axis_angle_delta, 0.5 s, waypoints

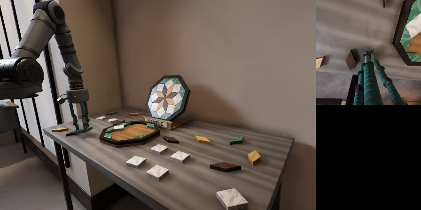R 421 48 41, 1 0 -100, 81 -58 0, 41. Base. Camera 76 -834 317, 70 68 -21, 69 -72 -6

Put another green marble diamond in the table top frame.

position: 4.8 -16.1 2.8; rotation: 0.00 0.01 -1.00 31.9; gripper: 3.8
